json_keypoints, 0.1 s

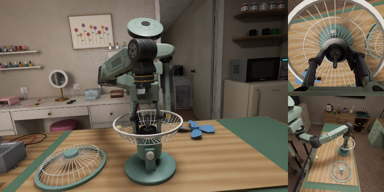R 794 14 159, 0 0 -100, -8 -100 0, 64. Base. Camera 1278 48 366, -98 -8 -21, -7 100 -6
{"arm": {"points": [794.2, 14.2, 278.5, 797.4, 56.4, 158.6, 791.0, -27.6, 158.5]}, "base": [0.0, 0.0, 0.000]}

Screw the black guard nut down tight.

{"arm": {"points": [794.2, 15.3, 278.5, 778.4, 53.4, 158.2, 811.1, -24.3, 158.8]}}
